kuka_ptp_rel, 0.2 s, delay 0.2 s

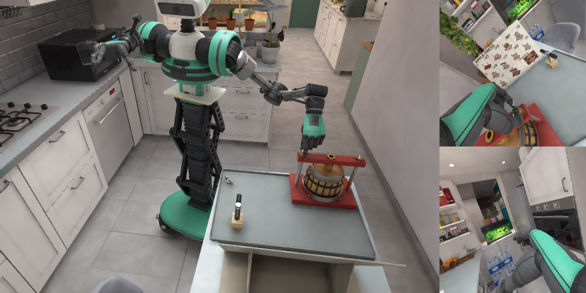R joints 84 39 -65 131 -157 82 -52, 468 16 516, 59 68 -43, 81 -49 32, 96, tips 15 -12 123, 21 106 124, 4 106 125, -13 107 122, -28 104 102. L joints -32 38 71 106 63 -83 -20, 230 646 222, 2 2 -100, -96 -29 -2, 10, tips 22 -31 124, 15 -67 124, 7 -46 63, -10 -43 56, -22 -42 51. Torso joints 455. Base. Camera 1086 733 826, -71 -37 -59, -46 89 0

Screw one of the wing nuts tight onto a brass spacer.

R: PTP_REL {A1 0.00, A2 -0.06, A3 -0.03, A4 -0.08, A5 -0.02, A6 -0.02, A7 -0.01}
L: PTP_REL {A1 0.07, A2 1.02, A3 0.88, A4 0.04, A5 0.45, A6 -1.20, A7 0.56}
L: GRIP(31.7)
L: SET_thumb({thumb_x -2.6, thumb_y 3.0, thumb_z 0.5})
L: SET_index({index_x 0.0, index_y 3.7, index_z 1.1})
L: SET_middle({middle_x 0.0, middle_y -0.6, middle_z 3.5})
L: SET_little({little_x 0.1, little_y 1.3, little_z -0.1})
